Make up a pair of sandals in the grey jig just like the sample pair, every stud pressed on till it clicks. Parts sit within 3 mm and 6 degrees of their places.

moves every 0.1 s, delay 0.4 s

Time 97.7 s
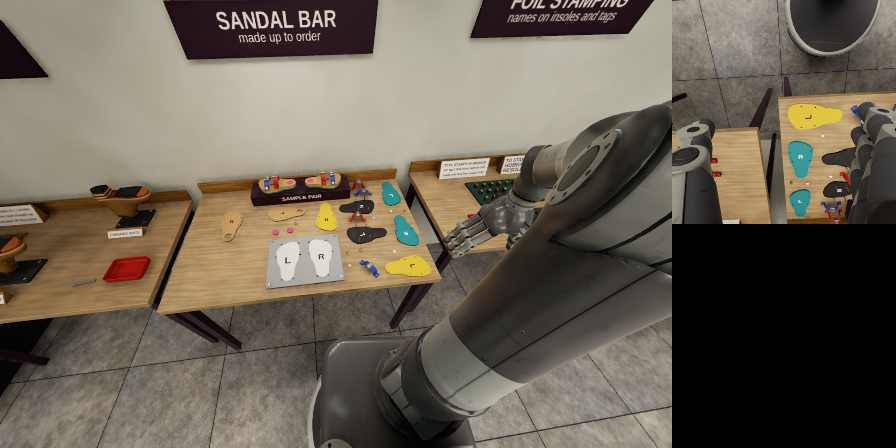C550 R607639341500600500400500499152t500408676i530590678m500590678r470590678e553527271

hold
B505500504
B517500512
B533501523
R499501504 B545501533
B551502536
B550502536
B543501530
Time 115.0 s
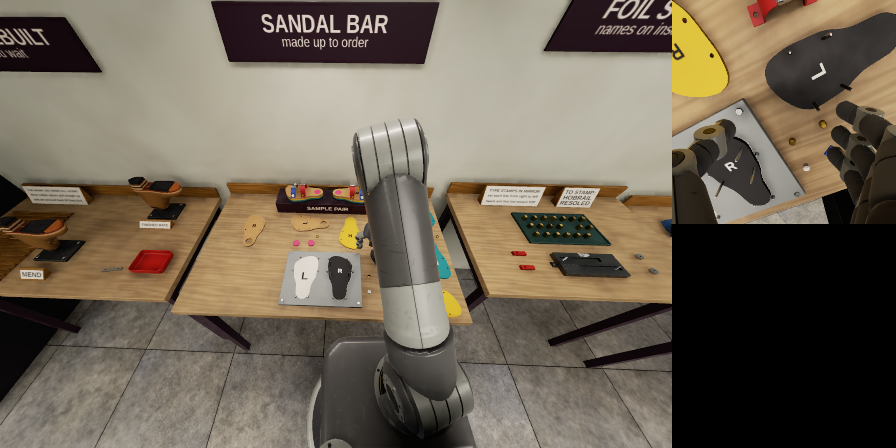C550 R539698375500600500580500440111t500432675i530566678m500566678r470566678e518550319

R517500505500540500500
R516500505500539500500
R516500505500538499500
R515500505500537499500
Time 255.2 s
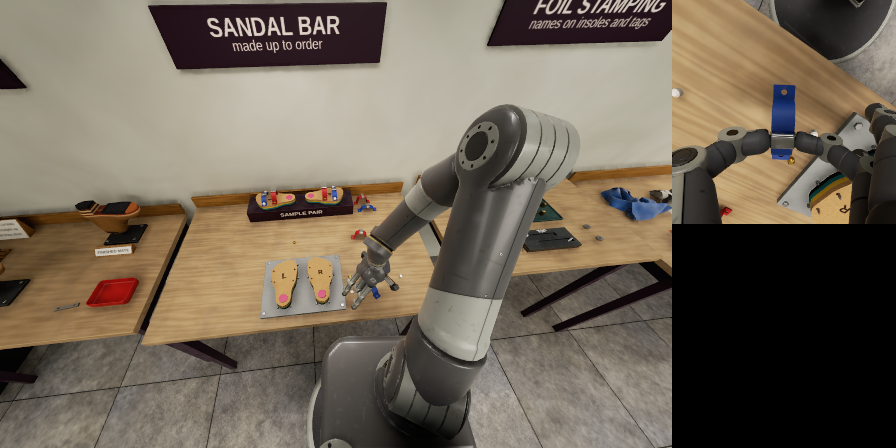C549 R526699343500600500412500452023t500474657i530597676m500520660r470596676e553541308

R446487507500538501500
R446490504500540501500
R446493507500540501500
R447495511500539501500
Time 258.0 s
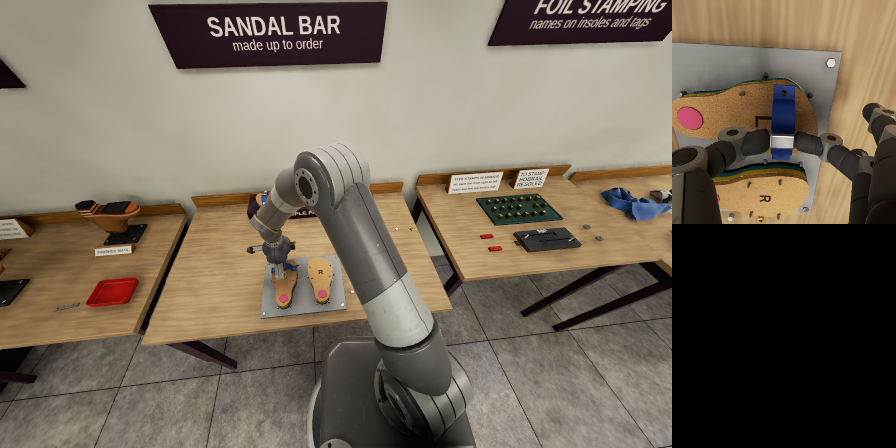C550 R445702361500600501489499599023t500474657i530595676m500520660r470595676e496559319

hold
Rt500502500m500495498
Rt500501500m500498499
Rt500499500m500501500
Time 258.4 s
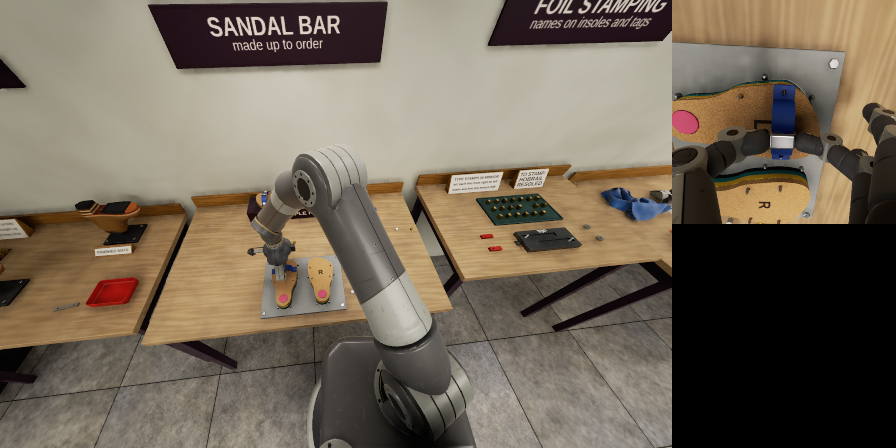C550 R445704361499600501489499599023t500474657i530595676m500520660r470595676e495560320

Rt500498499m500502500
Rt500496500m500503500
Rt500495500m500504500
Rt500497500i500504498m500505500r500504498
Rt500499500i500516492r500516491
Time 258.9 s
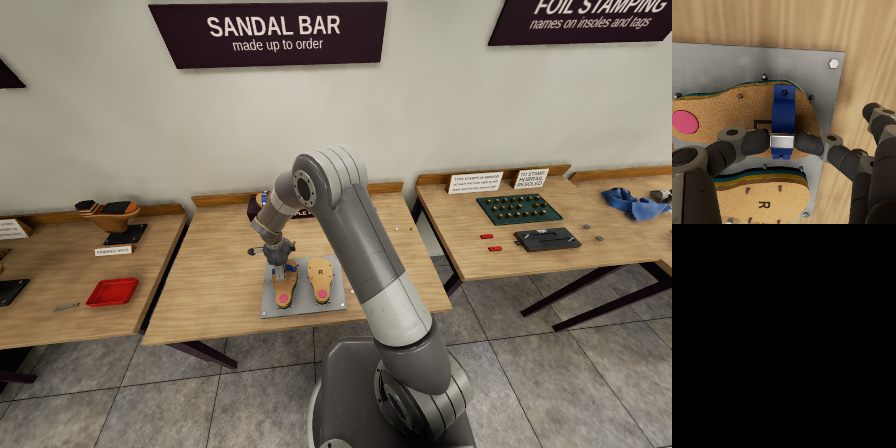C550 R445704361499600501489499599024t500474658i530595676m500521660r470595676e495560320

Ri500517491r500517491
Ri500516490r500516490
Ri500512491r500515489
R500495500i500512491r500511491
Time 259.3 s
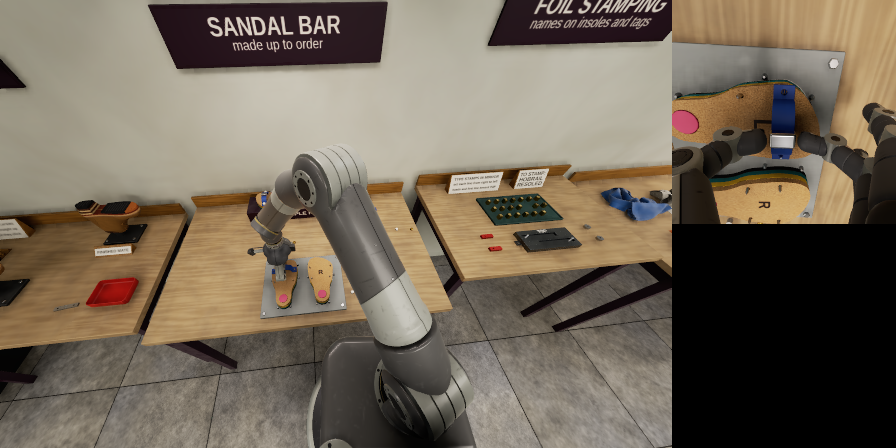C550 R445704361499600501489499599032t500470658i530595676m500525660r470595676e495560319

R502489501t500499501i500509492m500502500r500509493
R508484504500501500500i500506495r500505496
R516482509t500499500
R529487517500502500500
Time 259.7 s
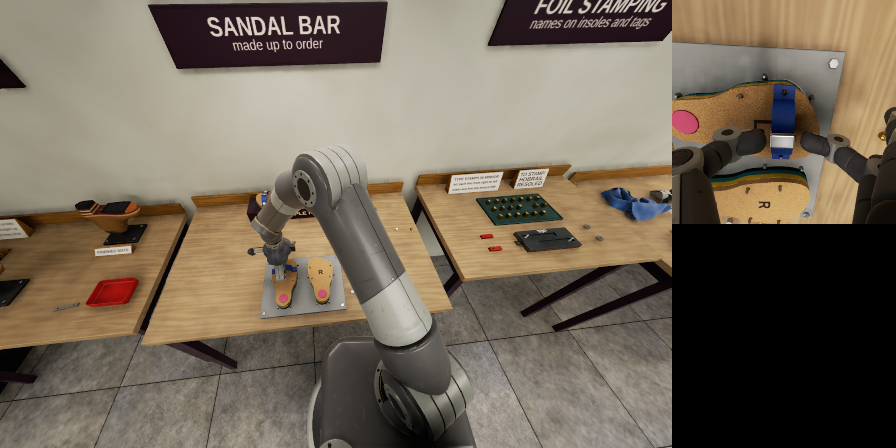C550 R445704361499600501489499599034t500470657i530615665m500527660r470615665e495560319

R540494524500503500500
R546499527499503500500
R546500528499503500500
R545500528500503500500
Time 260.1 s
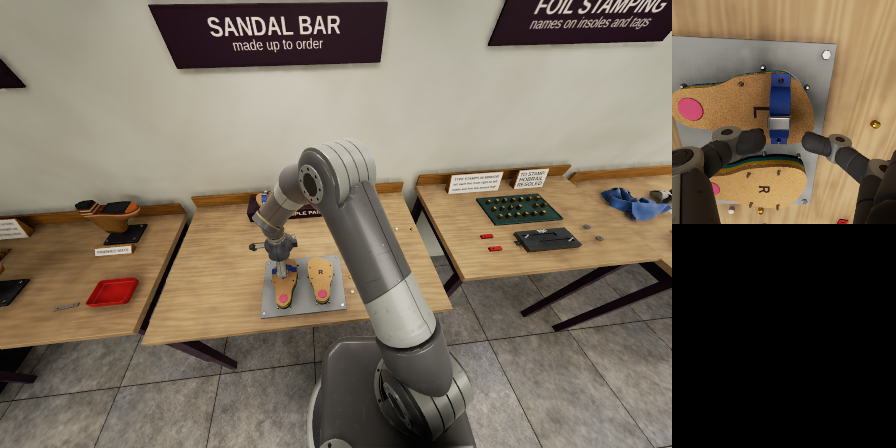C550 R448698363499600502490498600037t500469658i530624657m500529660r470624657e499556318

R545500528500503500500
R546500527500503500500
R546500527500503499500
R546500527500503499500
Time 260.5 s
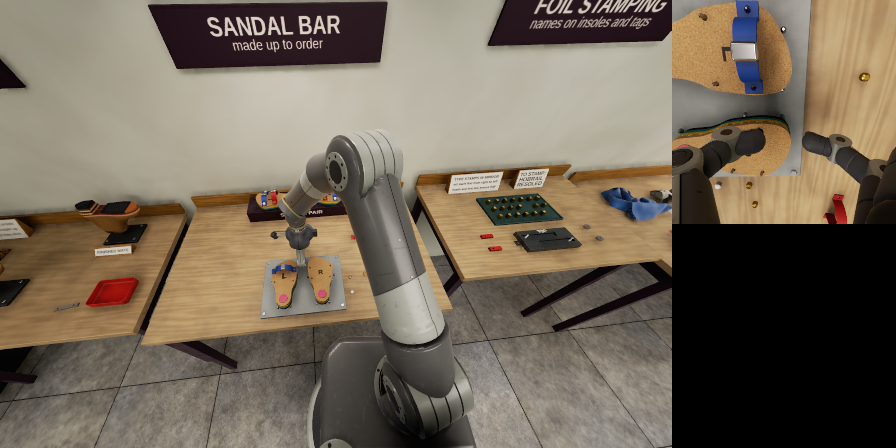C550 R467697374499600501495499600037t500469658i530625657m500529660r470625657e510555322

R546500527500503500500
R546500527500503500500
R546500528500503500500
R545500527500503500500e525510511
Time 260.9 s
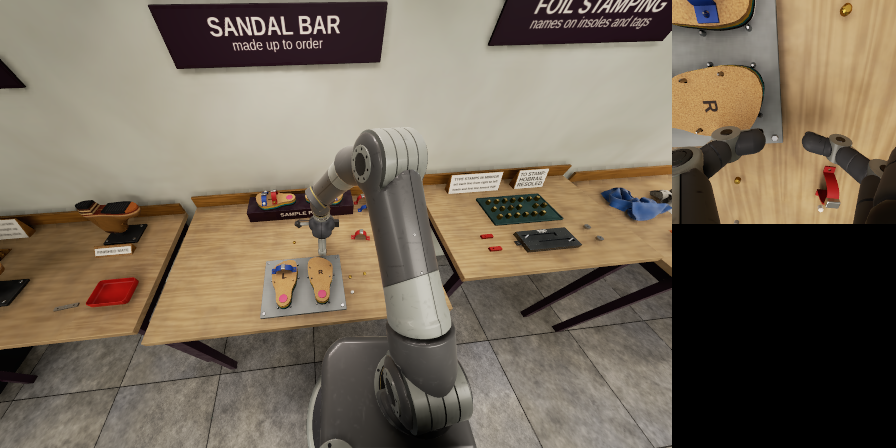C550 R487697386499600501499499600037t500469658i530625657m500529660r470625657e521556326

R545500526500503499500e524511510
R542501525500503499500
R536504522500503500500
R524506515
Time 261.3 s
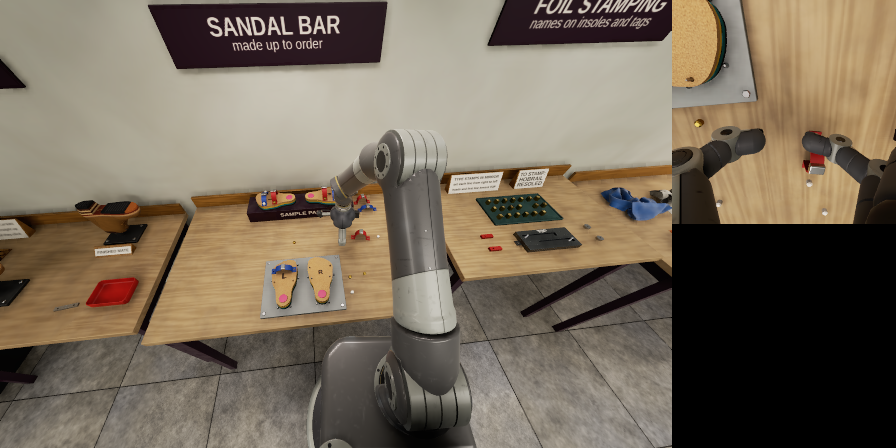C550 R508697398499600500504500600037t500469658i530625657m500529660r470625657e531559331

R514507508
R505505503
hold
hold
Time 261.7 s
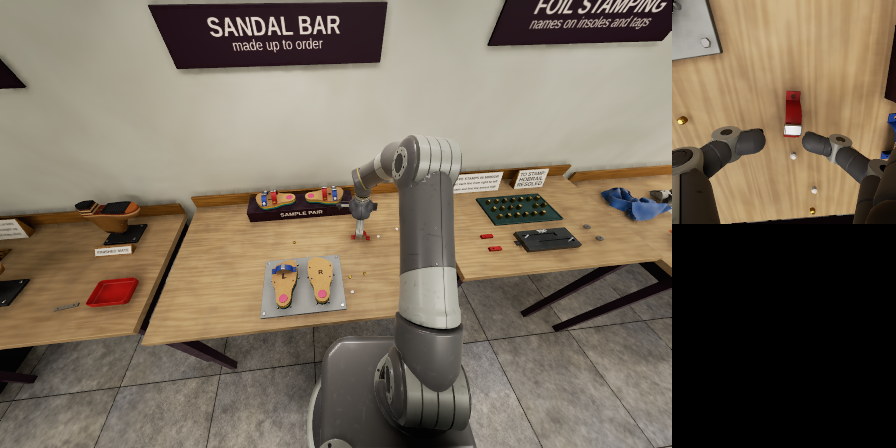C550 R526698409500600500508500600037t500469658i530625657m500529660r470625657e541565335

hold
hold
hold
R499499500
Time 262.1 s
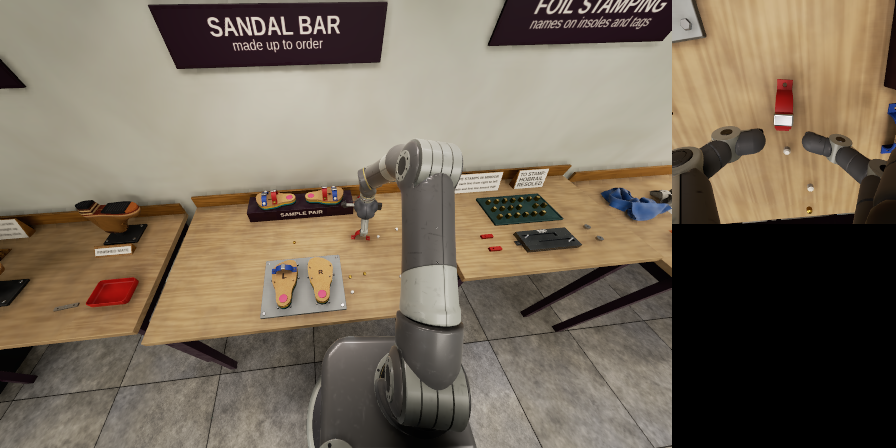C550 R530700411500600500509500600037t500469658i530625657m500529660r470625657e542567337

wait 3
R499506500
R498513500
R498520500
R499522500
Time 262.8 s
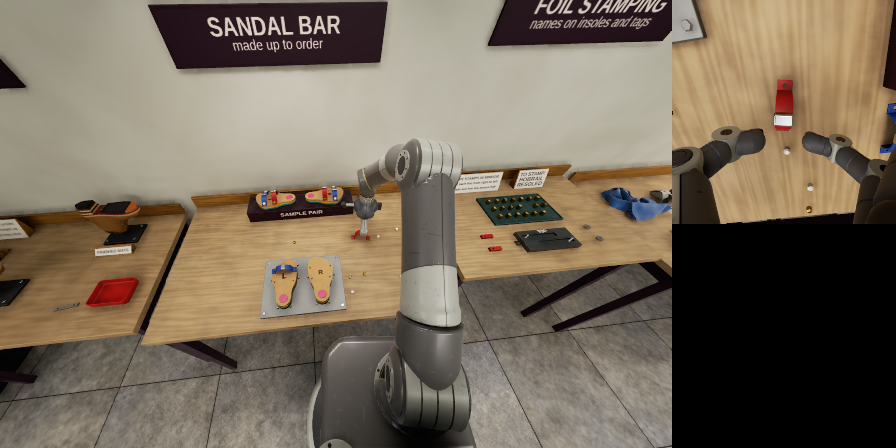C550 R529700411500600500509500600037t500469658i530625657m500529660r470625657e542567336

R500519500
R500514500
R500507500
hold
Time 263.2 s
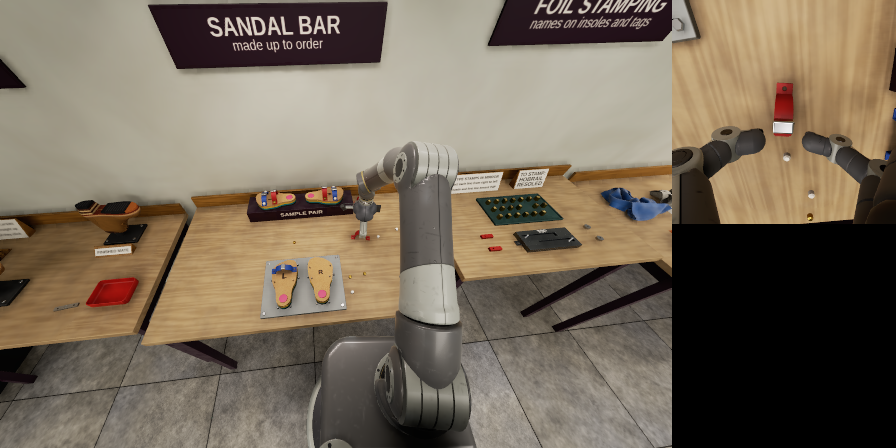C550 R529706411500600500509500600037t500469658i530625657m500529660r470625657e542571339

hold
Rt500505500m500495500
Rt500506500
Rm500495500
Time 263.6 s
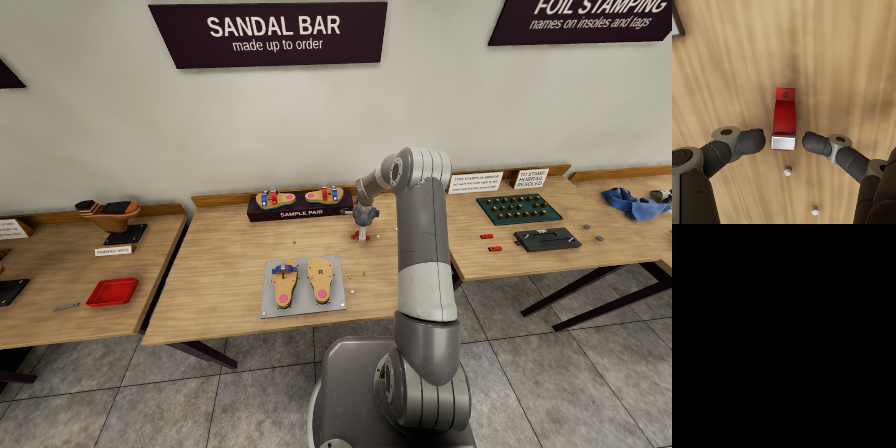C550 R528711411500600500509500600037t500469658i530625657m500529660r470625657e541574341

Rm500495500
Rt500502500m500495500
Rt500502500m500495500
Rt500499500m500498499
Rt500501499i500497502m500496498r500498502
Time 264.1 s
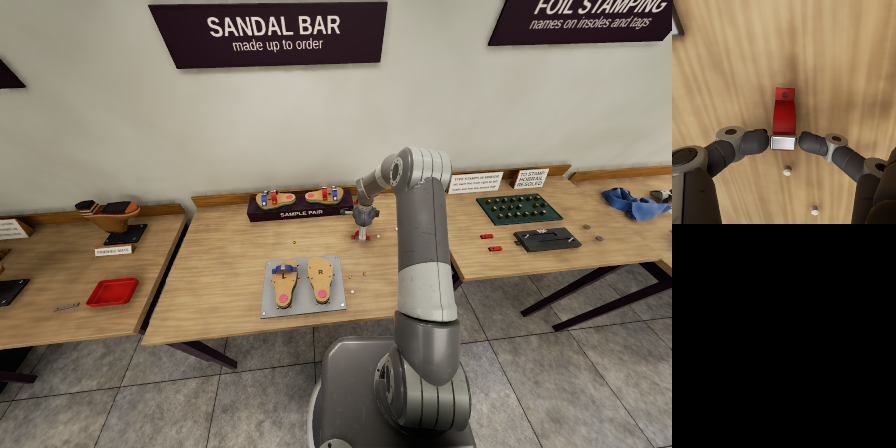C550 R529711411500600500509500600028t500473658i530625657m500525660r470625657e541574341

Rt500502498i500493506m500495497r500493506
Ri500493506r500491508
Rt500504499i500492506m500494498r500491507
Rt500504499i500492506r500491506
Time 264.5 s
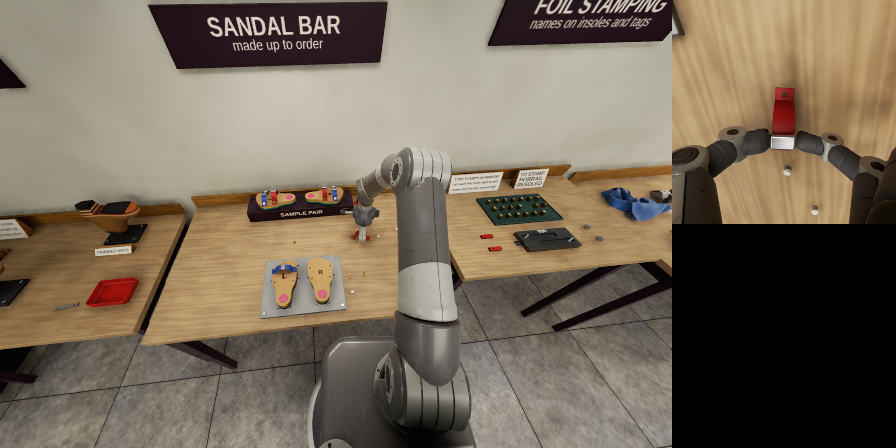C550 R529711411500600500509500600024t500474658i530625657m500522661r470625657e541574341

Ri500492506r500493505
R500499500i500492505
R500494500i500492505m500494497r500501499
R500488499i500492505
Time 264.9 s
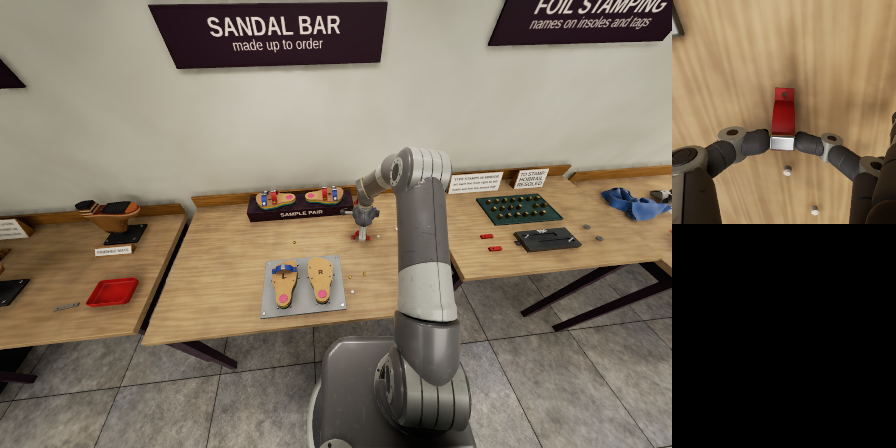C550 R529711411500600500509500600023t500474657i530617663m500521660r470616665e541574341

R497478497i500492504
R492469494
R482465486500499500500
R472465478500498501500i500495502r500505497
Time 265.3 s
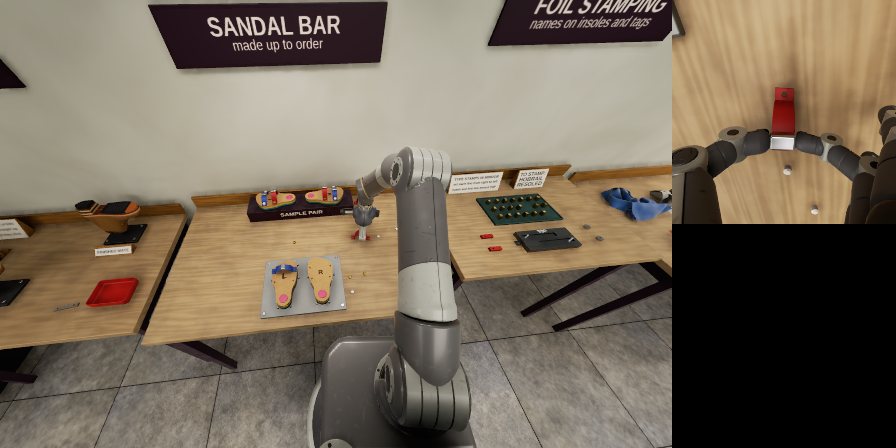C550 R529709411500600500509500600023t500475658i530606671m500521660r470605672e541572340

R465469473499498501500
R462475471499498501500
R460481469499497501500
R459485468499497501500
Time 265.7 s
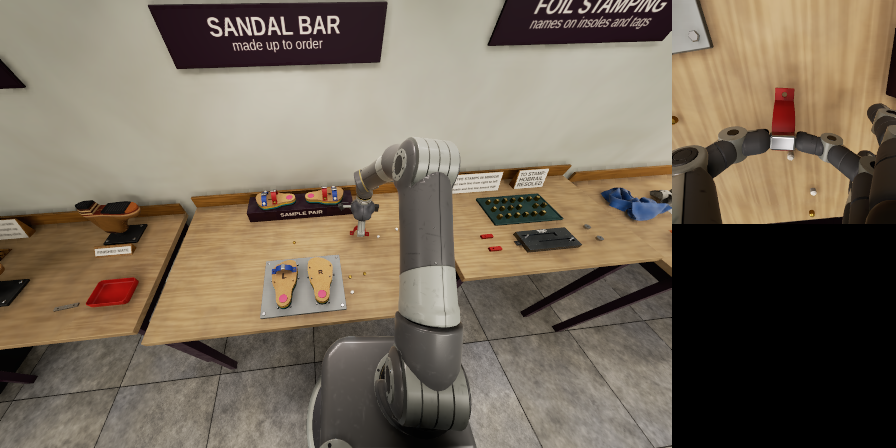C550 R525698408500600501508499600023t500475658i530599674m500521660r470603674e540564334

R459487467499497501500
R459490468500497501500
R458493467500497501500
R457495467499497501500
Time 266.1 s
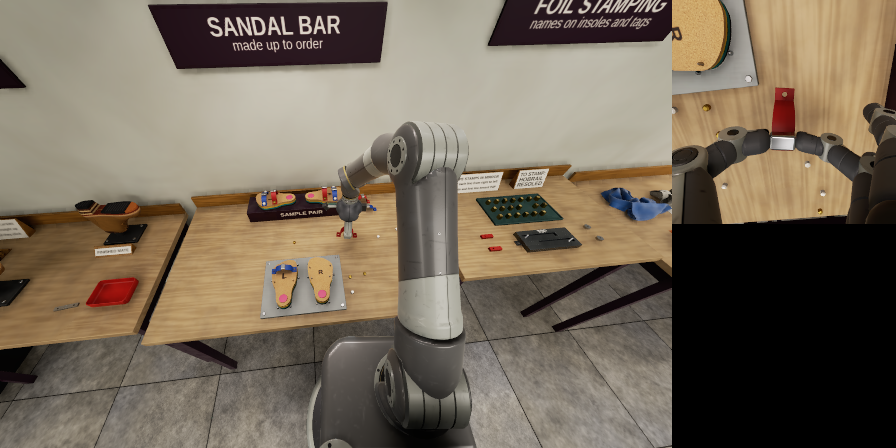C550 R508687395498600501504499600023t500475658i530595676m500521660r470607671e533552324

R457496467499497501500
R458498467499497501500
R458499466499497502500e487496491
R457500467500497502500e486498492
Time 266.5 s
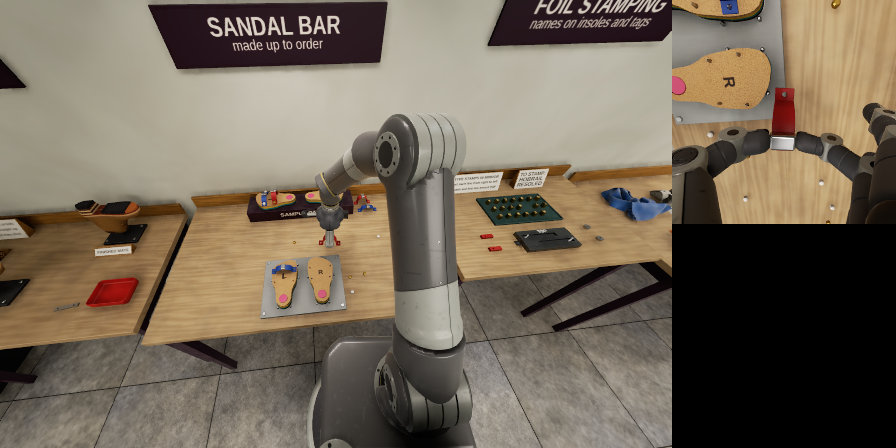C550 R490682381497600501500499600023t500475658i530595676m500521660r470608671e526546316

R458501468500497501500e483499492
R458503468500497501500
R463509471500497501500
R471515476499498501500
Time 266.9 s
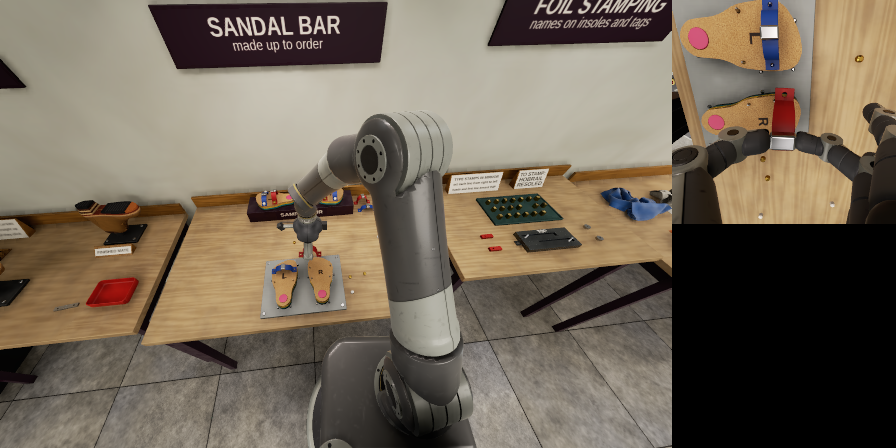C550 R471681366495600500495500600023t500475658i530595676m500521660r470608671e519543311

R483516486499499501500
R493514495
R499508499
R501502500500500501500
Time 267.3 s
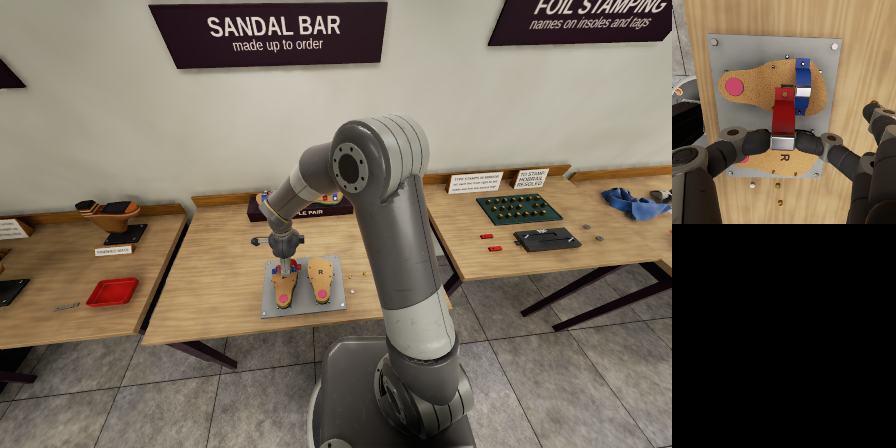C549 R452683352494600500491499600023t500475658i530595676m500521660r470608671e511544308

hold
hold
hold
hold
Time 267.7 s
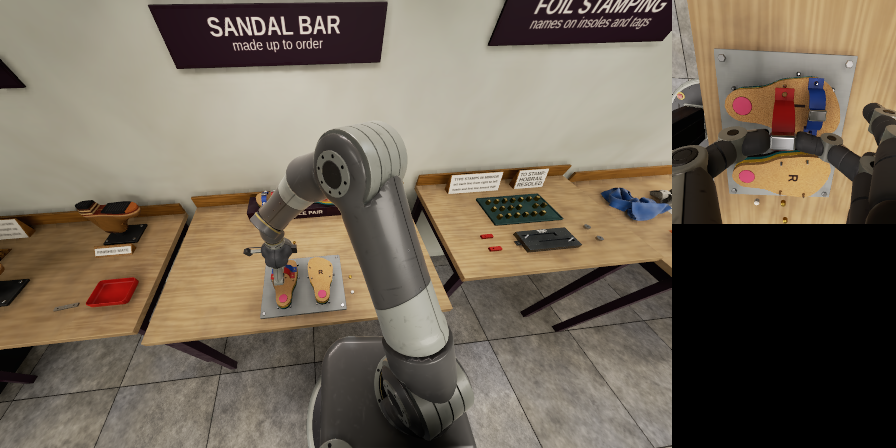C550 R448689348493600499490500599023t500475658i530595676m500521660r470608671e506547310

R498505500501500498500
R496511500501499497500
R495516499500499497500
R497517500500500498500
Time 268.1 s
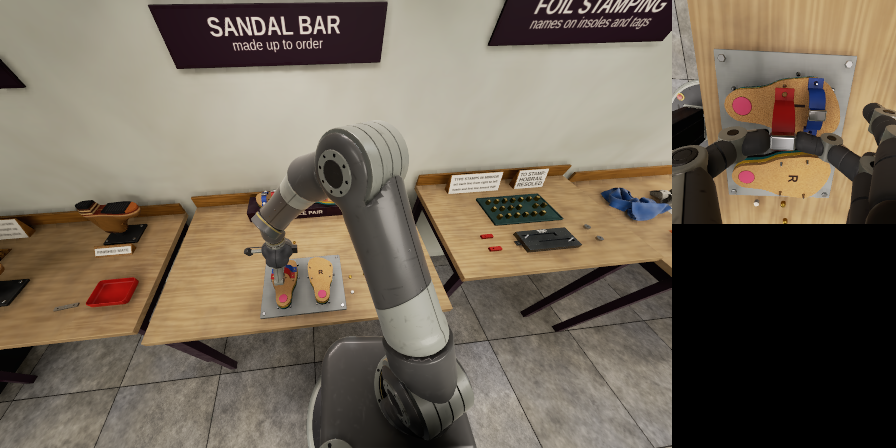C550 R448689348493600499490500599023t500475658i530595676m500521660r470608671e507546310

R499513500
R500508499
R500506500
R500506500
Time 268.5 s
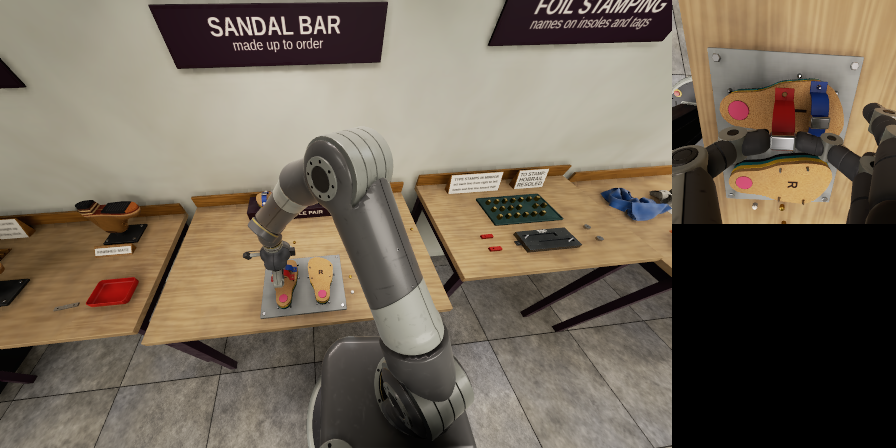C550 R446694348497600499489500599023t500475658i530595676m500521660r470608671e502549311

R500507500
R500507500
hold
hold
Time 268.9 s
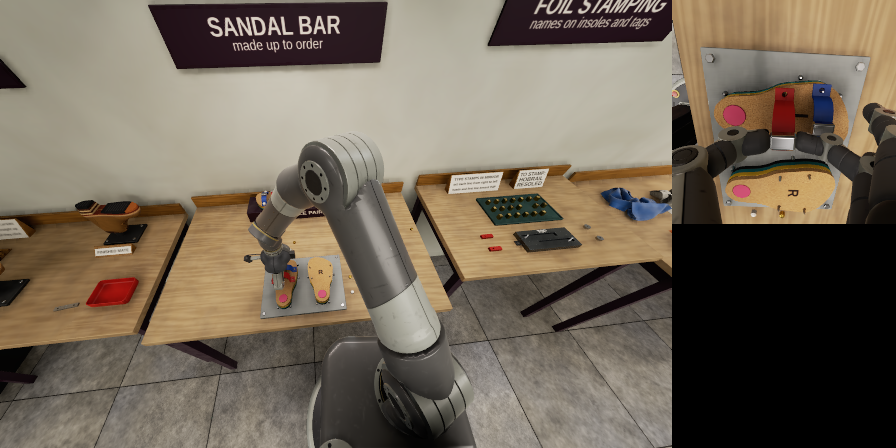C550 R446698348497600500489500599023t500475658i530595676m500521660r470608671e500552313

hold
hold
hold
Rt500502499m500497499
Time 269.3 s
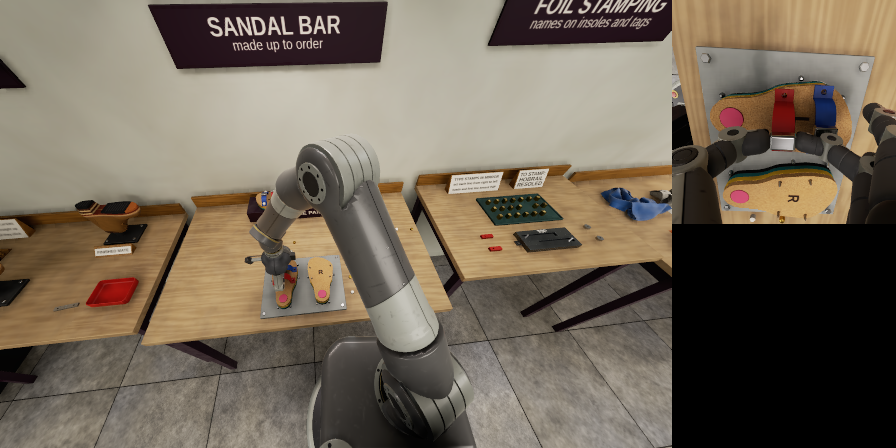C550 R446700348497600500489500599023t500475658i530595676m500520660r470608671e499553314

Rt500500499m500499500
Rt500498500m500501500
Rt500497500m500503500
Rt500496500m500504499
Rt500496500m500504500
Rt500498500i500510495m500504500r500506496
Ri500519489r500507495
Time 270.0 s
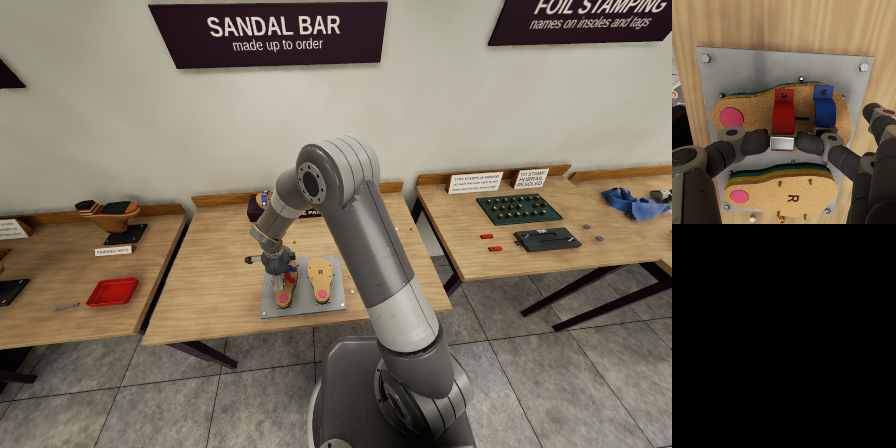C550 R446700348497600500489500599025t500473658i530595676m500522660r470608671e499553314

Ri500520488
Ri500518488r500511491
R501498500i500511492
R501493500i500508494r500509493
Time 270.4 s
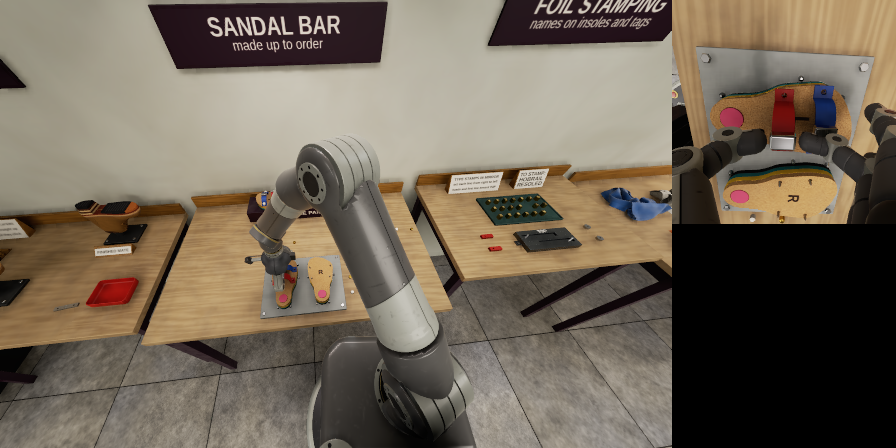C550 R446700348497600500489500599033t500470657i530603672m500527660r470611668e499553314

R500487504t500501500i500505496m500499499r500508493
R501482513t500506498i500500499m500490496r500504496
R502484526500500499500t500504500i500501499m500497500r500503497
R502490541t500506498i500499500m500492497r500499500
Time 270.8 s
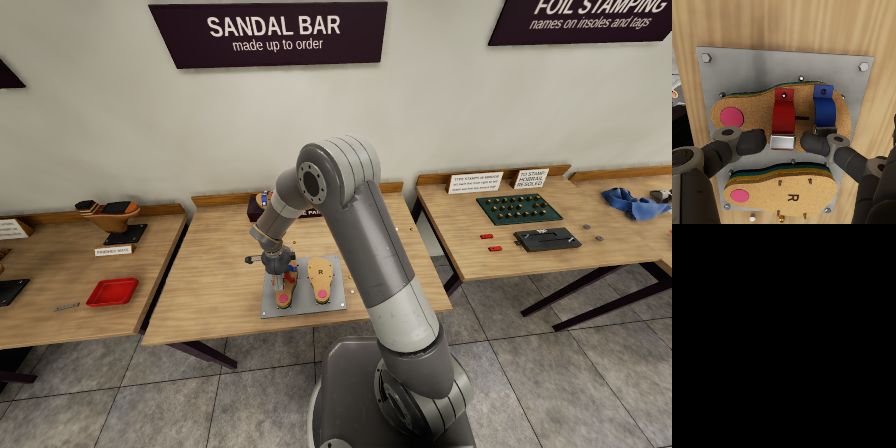C550 R446699348497600500489500599034t500470657i530620661m500527660r470618663e499553314

R503496548500500499500t500513495i500495504m500482491r500494505
R504500551t500500501i500501499m500498500r500501499
R503502551500501499500t500506498i500498502m500491497r500498502
R503504551t500495503i500504497m500511506r500505496
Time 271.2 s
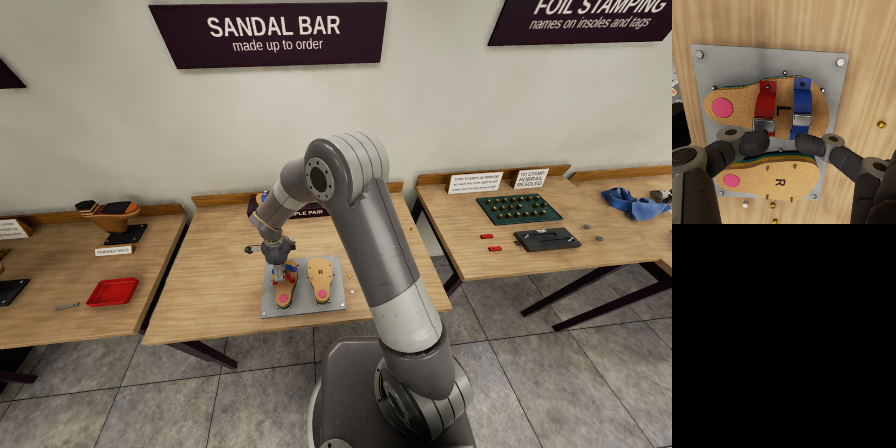C549 R446693357497600500489500599025t500474657i530623658m500522659r470623658e502551314

R503508550
R503512549501500499500
R503517544i500501499
R502522536m500502501
